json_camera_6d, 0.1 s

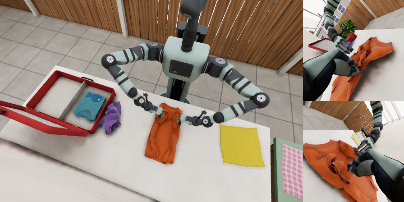R 60 93 1109, 24 53 81, 93 12 -36, 0, tips 12 37 104, 18 43 106, 3 41 105, -11 42 103. L 194 135 1092, -32 36 87, 89 43 15, 0, tips 12 -29 106, 17 -41 105, 1 -41 106, -11 -38 102. Base. Camera 1082, 0 -48 -87
{"right": {"position": [0.060, 0.093, 1.109], "rotation": [0.283, -0.840, 0.464, 0.927, 0.116, -0.356], "gripper": 0.000, "thumb": [0.012, 0.037, 0.104], "index": [0.018, 0.043, 0.106], "middle": [0.003, 0.041, 0.105], "ring": [-0.011, 0.042, 0.103]}, "left": {"position": [0.194, 0.135, 1.092], "rotation": [0.320, -0.828, 0.460, 0.890, 0.429, 0.153], "gripper": 0.000, "thumb": [0.012, -0.029, 0.106], "index": [0.017, -0.041, 0.105], "middle": [0.001, -0.041, 0.106], "ring": [-0.011, -0.038, 0.102]}, "base": [0.000, 0.000, 0.000]}

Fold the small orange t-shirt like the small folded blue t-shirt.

{"right": {"position": [0.065, 0.096, 1.108], "rotation": [0.283, -0.839, 0.464, 0.927, 0.116, -0.356], "gripper": 0.000, "thumb": [0.012, 0.040, 0.103], "index": [0.018, 0.041, 0.105], "middle": [0.003, 0.042, 0.106], "ring": [-0.011, 0.042, 0.103]}, "left": {"position": [0.195, 0.135, 1.092], "rotation": [0.320, -0.828, 0.460, 0.890, 0.429, 0.153], "gripper": 0.000, "thumb": [0.016, -0.058, 0.094], "index": [0.016, -0.027, 0.099], "middle": [0.004, -0.033, 0.102], "ring": [-0.010, -0.039, 0.102]}, "base": [0.000, 0.000, 0.000]}
